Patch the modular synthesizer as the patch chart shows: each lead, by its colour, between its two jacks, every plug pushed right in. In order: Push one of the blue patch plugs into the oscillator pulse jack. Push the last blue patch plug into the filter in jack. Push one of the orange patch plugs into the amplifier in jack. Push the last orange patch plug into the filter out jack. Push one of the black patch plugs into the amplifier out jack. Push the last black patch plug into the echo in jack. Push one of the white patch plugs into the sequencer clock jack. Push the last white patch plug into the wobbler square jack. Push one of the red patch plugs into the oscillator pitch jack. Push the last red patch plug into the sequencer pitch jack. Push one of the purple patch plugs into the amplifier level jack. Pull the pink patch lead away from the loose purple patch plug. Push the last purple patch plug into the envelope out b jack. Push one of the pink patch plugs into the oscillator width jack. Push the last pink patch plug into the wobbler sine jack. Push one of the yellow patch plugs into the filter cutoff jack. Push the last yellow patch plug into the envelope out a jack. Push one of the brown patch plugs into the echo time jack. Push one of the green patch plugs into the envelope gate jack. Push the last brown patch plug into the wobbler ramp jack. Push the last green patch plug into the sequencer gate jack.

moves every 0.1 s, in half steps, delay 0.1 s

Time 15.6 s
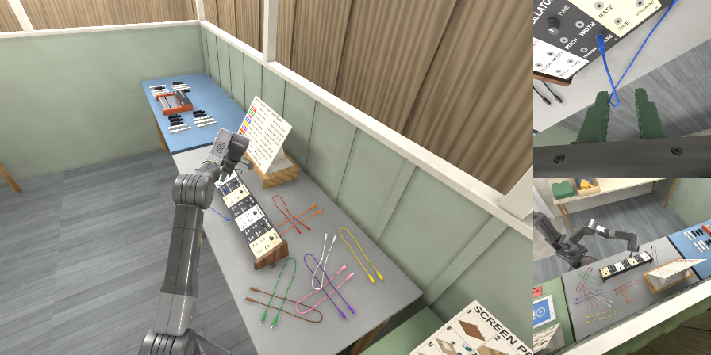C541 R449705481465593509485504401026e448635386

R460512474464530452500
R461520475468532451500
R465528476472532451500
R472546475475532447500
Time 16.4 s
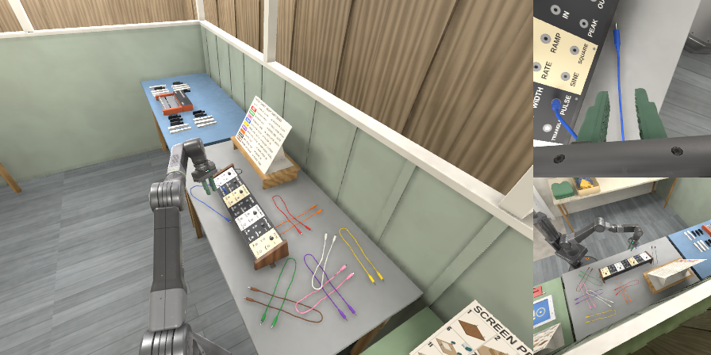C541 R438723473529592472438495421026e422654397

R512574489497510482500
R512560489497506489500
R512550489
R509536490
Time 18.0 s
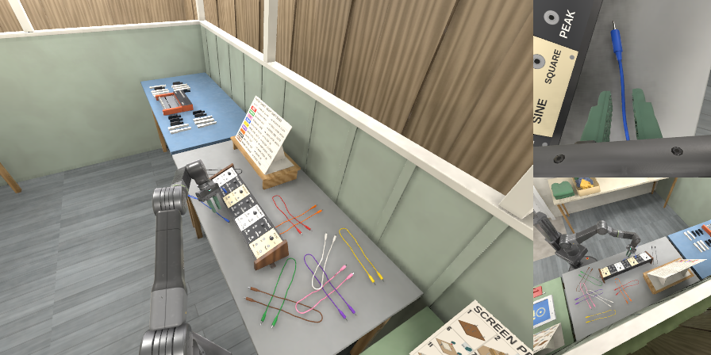C541 R442748468538586467434500425020e420663402

R509518490
R507512491
R504506493
R501502496500500500494
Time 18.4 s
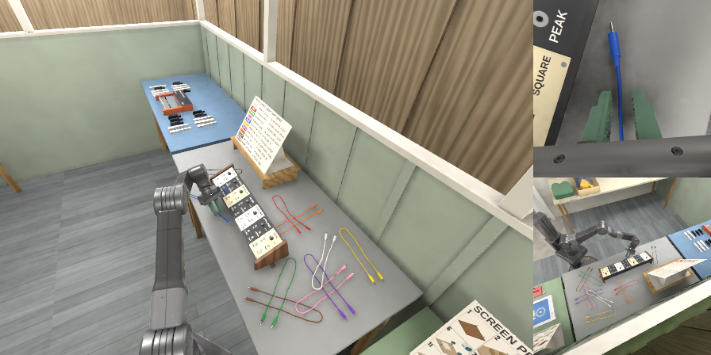C541 R444751466538586467434500425020e421663402

R501500498
hold
hold
R501498498500500500495
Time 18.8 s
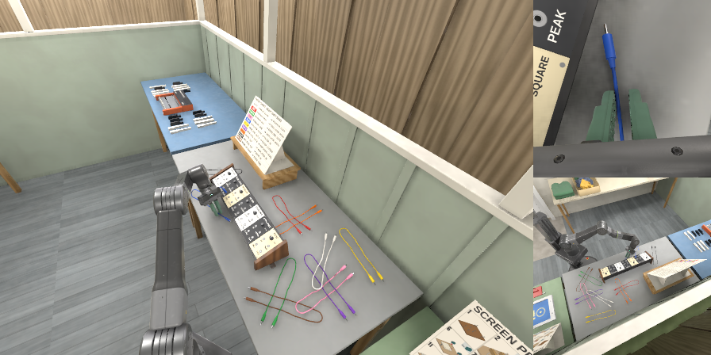C541 R444752466538586467434500425014e421663402

hold
R501498498500500500497
hold
hold
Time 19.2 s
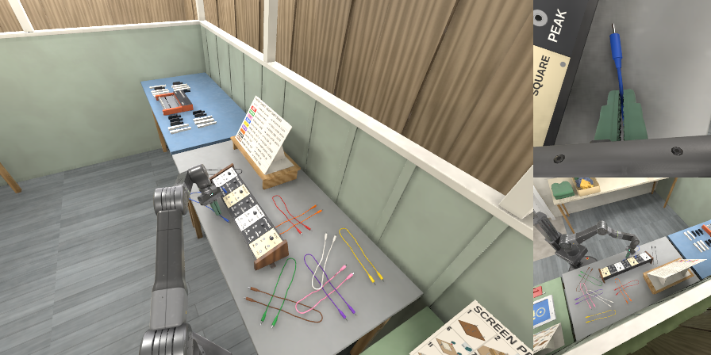C541 R444752466538586466434500425003e421663402

hold
R501498496502500501497
R497496497
R486492498
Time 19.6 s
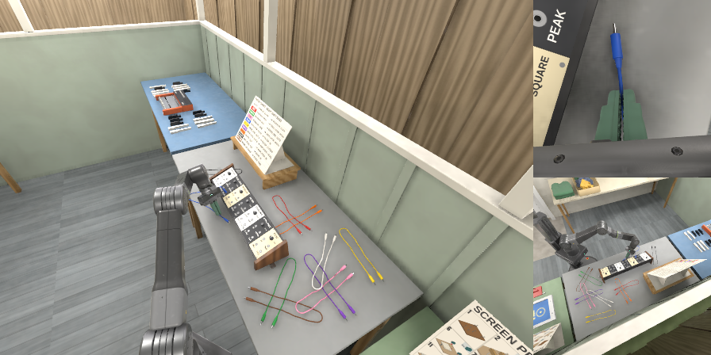C541 R444752466538587467434500425003e421663402

R471492498500500500504
R459494499
R454498500
R457498498
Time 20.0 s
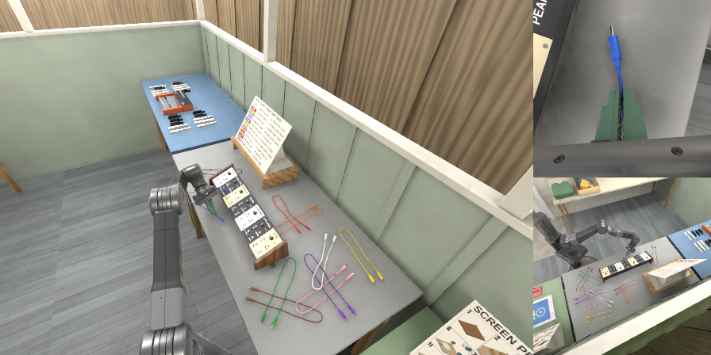C541 R437751466538587467434500425003e418663401

R465498498
R474498497
R484498498500500500523
hold
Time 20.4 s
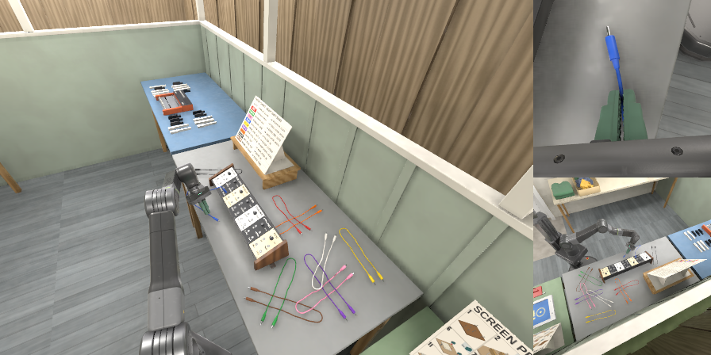C541 R430751466538586467434500425013e414665401

R501498498
R501498498
R501494498
R501486498
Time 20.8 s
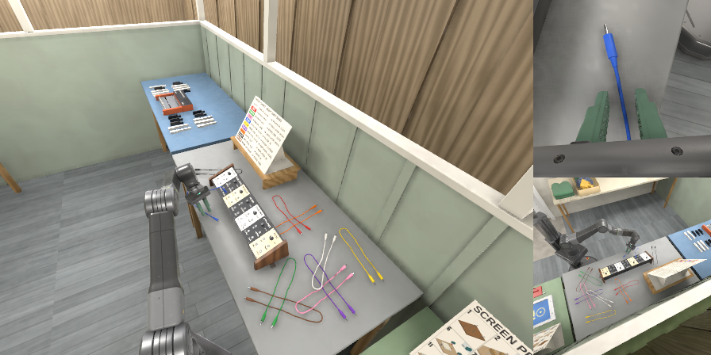C541 R429751467538586467434500425026e413665401

R501474498
R501458496
R501456496
R501466496
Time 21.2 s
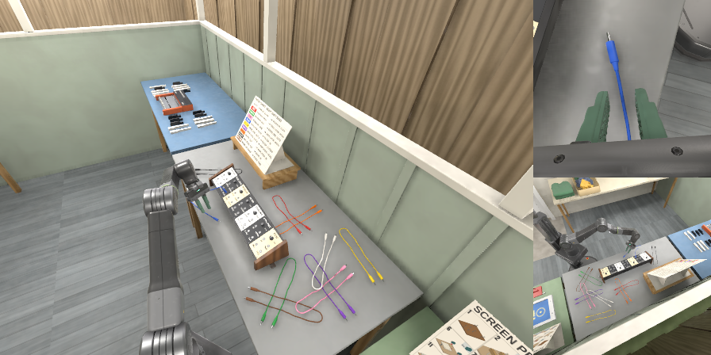C541 R429743467538587467434500425026e414661399

R501480498
R502490499
hold
hold
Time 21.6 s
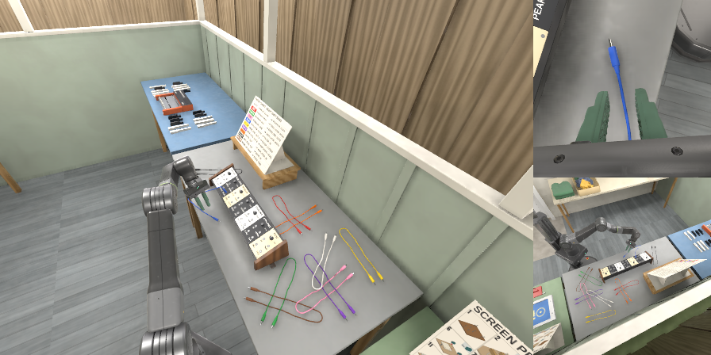C541 R429741467538587467434500425026e414660399

hold
R498482493499500496500
R494462490499498489500
R492442485497494481500
R493432481495492474500
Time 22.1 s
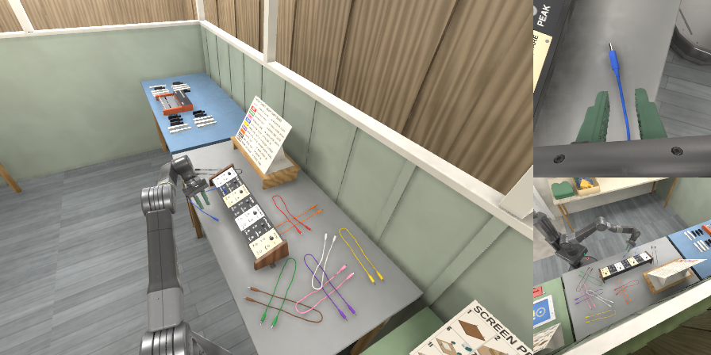C541 R429737466541585467434502425026e413659398

R502444478488490468500
R515470477481488464500
R526518482478488475500
R532556490482492491500
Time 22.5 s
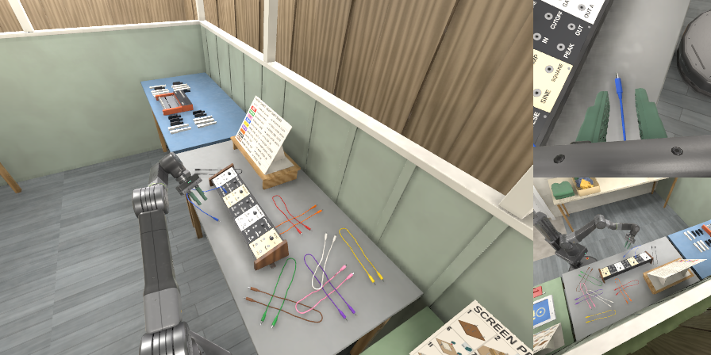C541 R429726462562570464442510419026e407659396

R533566495486496498500
R526556497489498501500
R518542497493498502500
R511532497495498503500
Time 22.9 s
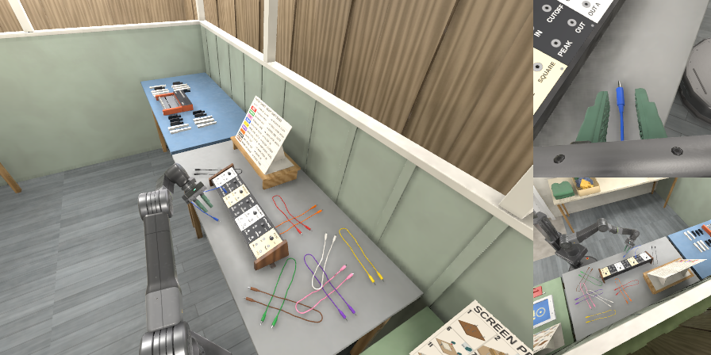C541 R436740461566563459445502416026e409669401

R507516498
hold
hold
hold
